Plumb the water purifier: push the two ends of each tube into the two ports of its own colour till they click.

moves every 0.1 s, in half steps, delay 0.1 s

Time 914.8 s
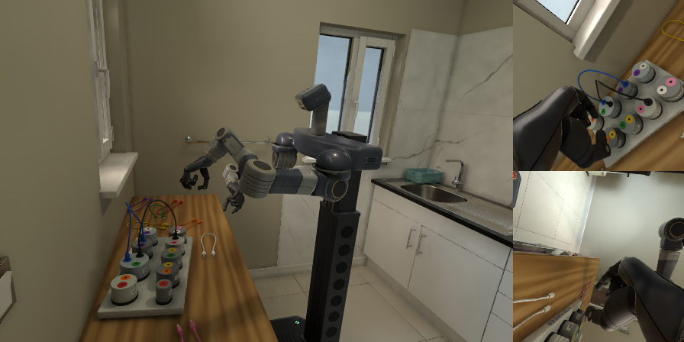C515 R476631558459555427587500451018t515524624i515570625m506544574r490541566l479539560e535615648 L447591505501598480600500506011t518471606i518435608m506457574r490460566l479461559e505558448

L499500513498500499500 B502458473
B502450469
B502447467
B502448468
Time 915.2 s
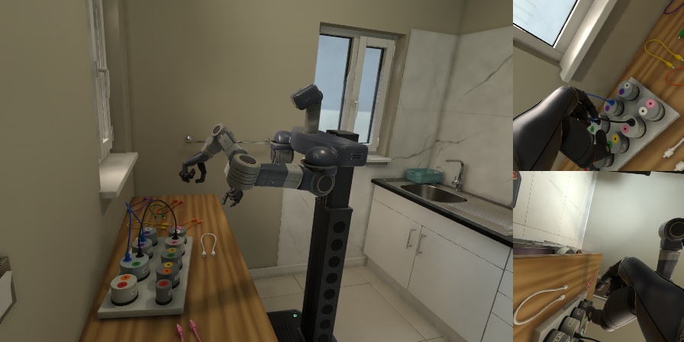C515 R472631582453555430583500444018t515524624i515570625m506544574r490541566l479539560e537615667 L439592531500598479600500498011t518471606i518435608m506457574r490460566l479461559e493558469

B502454471
B501463476
B501476484
B501489493
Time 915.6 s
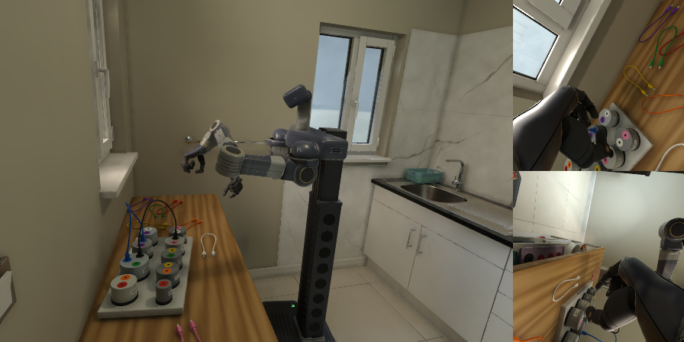C515 R470631613447554435577500437018t515524624i515570625m506544574r490541566l479539560e543615691 L432591566498598479599500489011t518471606i518435608m506457574r490460566l479461559e479558498

B502492495
B504483488
R501500503 B507469478
B510457471
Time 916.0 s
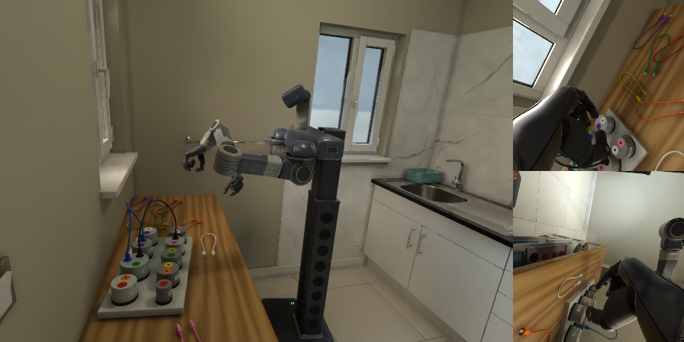C515 R470630616446555437576501435018t515524624i515570625m506544574r490541566l479539560e543615695 L431591569497598480599500487011t518471606i518435608m506457574r490460566l479461559e477558503

B512449467
L500498512 B512447466
B511451468
B509459473
